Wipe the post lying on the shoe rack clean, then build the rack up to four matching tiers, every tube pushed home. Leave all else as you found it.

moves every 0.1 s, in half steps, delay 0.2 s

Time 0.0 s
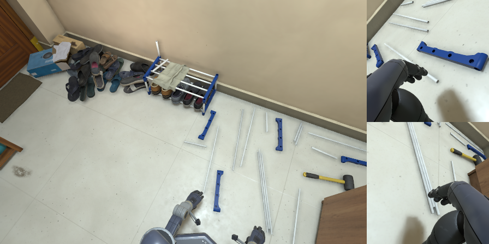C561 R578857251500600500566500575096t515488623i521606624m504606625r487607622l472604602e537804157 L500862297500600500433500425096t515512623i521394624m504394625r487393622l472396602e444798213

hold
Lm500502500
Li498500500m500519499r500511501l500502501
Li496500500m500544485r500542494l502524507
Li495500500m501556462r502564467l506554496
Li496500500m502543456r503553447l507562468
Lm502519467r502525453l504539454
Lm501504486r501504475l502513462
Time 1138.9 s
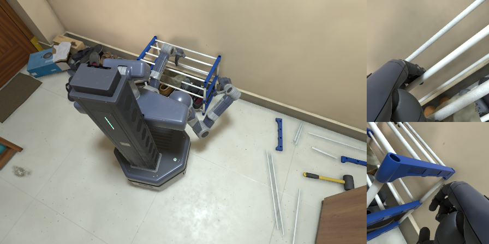C561 R546801480494594533482466592018t517524607i517570608m506544574r490540566l479539560e510806400 L474792538499600503456503410080t515496624i521396625m504406625r488402622l472404606e429780455

Ll499502501
Ll499503501
Lr500505500
Ll500502501
Lr500506500l500503501
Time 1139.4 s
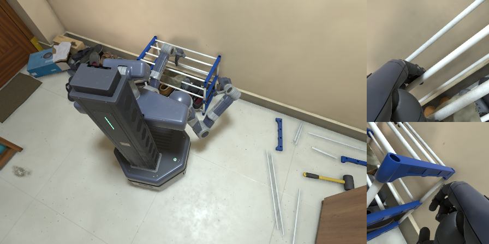C561 R546801480494594533482466592018t517524607i517570608m506544574r490540566l479539560e510806400 L474792538499600503456503410080t515496624i521396625m504406625r488402622l472404607e429780455

hold
Lr500507501l500502501
Ll500503501
Li500511503
Ll500502501
Ll500503501
Lr501506501
Ll500501501
Ll500503501
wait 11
L499506498498502501500
L498506501
hold
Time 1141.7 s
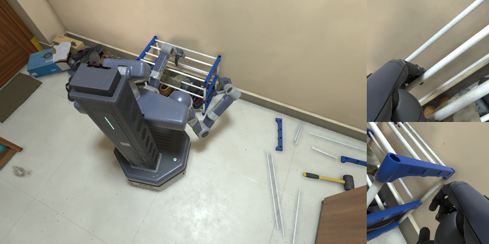C561 R546801480494594533482466592018t517524607i517570608m506544574r490540566l479539560e510806400 L474792538499600503456503410080t515496624i520395625m504406625r488402621l472404606e429780455

hold
L500506500
hold
hold
hold
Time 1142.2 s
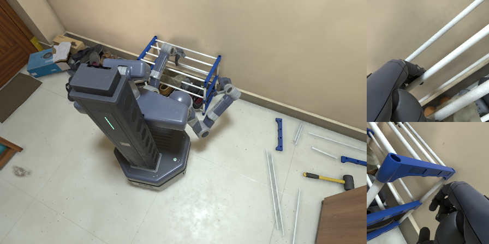C561 R546801480494594533482466592018t517524607i517570608m506544574r490540566l479539560e510806400 L475792538499600503456502410080t515496624i520395625m504406625r488402621l472404606e429779455

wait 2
Ll500503502
hold
L498502497
Ll500501501
Ll500502501
Ll500503501
Ll500504502
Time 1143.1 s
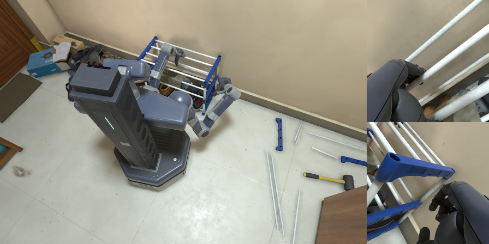C561 R546801480494594533482466592018t517524607i517570608m506544574r490540566l479539560e510806400 L475793538499600503456502410080t515496624i520395625m504406625r488402621l472404607e429779455

Lr500505500l500504501
Lt499468497l500501501
hold
Lr500506501l500503501
Ll500504502
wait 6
Li501513504
hold
hold
hold
Ll500504501
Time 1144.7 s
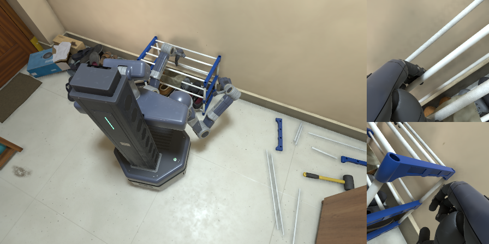C561 R546801480494594533482466592018t517524607i517570608m506544574r490540566l479539560e510806400 L475793538499600503456502410081t515496624i521395624m504406625r487402621l472405607e429779455

Lt498468497
Ll500503501
Ll500502501
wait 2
Lt499468497i500514504l500502501
hold
Ll500503501
Lr501505500l500504502
Ll500503501
Ll500502501
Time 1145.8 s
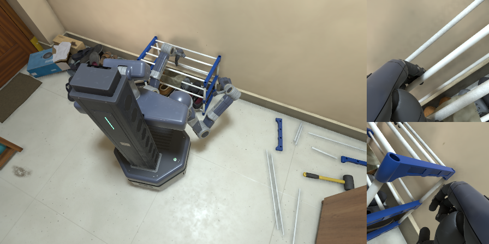C561 R546801480494594533482466592018t517524607i517570608m506544574r490540566l479539560e510806400 L475793538499600503456502410080t515496624i520396625m504406625r487402621l472404607e429779455

Lr500506501l500503501
hold
hold
Ll500503501
hold
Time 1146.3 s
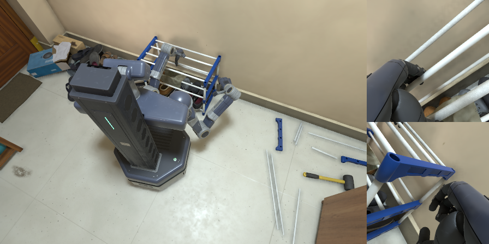C561 R546801480494594533482466592018t517524607i517570608m506544574r490540566l479539560e510806400 L475793538499600503456502410080t515496624i520396625m504406625r487402621l472404607e429779455

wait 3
Lt499477499i500509503m501507500r500504500l500502501
Lt500493500i500503501m500502500r500501500l500501500
Lt500501500i500499500m500499500r500499500l500499500
Lt500502500m500498500r500498500l500498499
Lt500503500m500497500r500496500l500497499
Lt500504500m500496500r500495500l500496498
Lt500516498m500489500r500493500l500490494
Lt500513498i501501500l500493496
Lt500508499m500494500l500495497
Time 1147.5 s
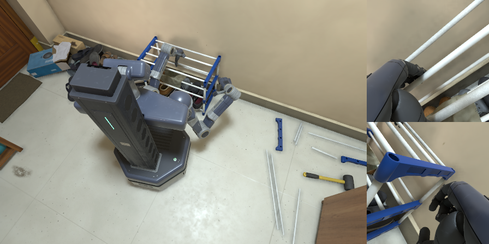C561 R546801480494594533482466592018t517524607i517570608m506544574r490540566l479539560e510806400 L475793538499600503456502410088t515501624i520394624m504403626r487398621l472401605e429779455

hold
hold
Lt500499500l500501500
hold
Li501499500
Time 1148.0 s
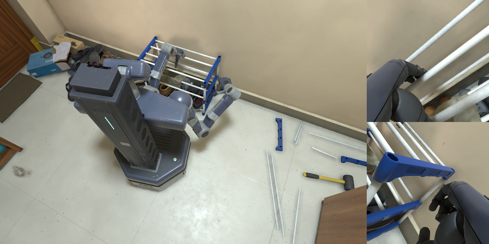C561 R546801481494594533482466592018t517524607i517570608m506544574r490540566l479539560e510806400 L475793538499600503456502410096t515513623i521395624m504394626r487393621l472395601e429779455

Ll499500500
hold
L499498498
L499488498
L499476498i500501500
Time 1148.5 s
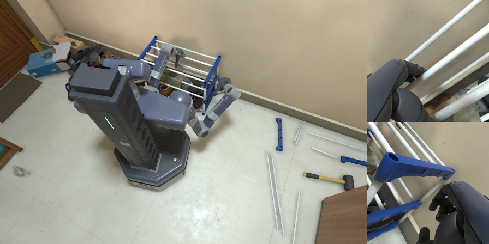C561 R546801481494594533482466592018t517524607i517570608m506544574r490540566l479539560e510806400 L474793538499600503456502410096t515512623i522393624m504394626r487393621l472396602e429779455

L500454500
L498440501
L498432501
L497436500
L499450498
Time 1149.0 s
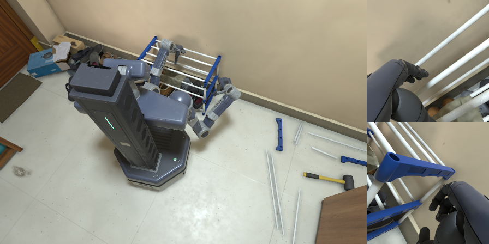C561 R546801480494594533482466592018t517524607i517570608m506544574r490540566l479539560e510806400 L475783538499600503455502410096t515512623i521398626m504394626r487393621l472396602e431775457

L500468500
L500484500
Le505494496
hold
hold
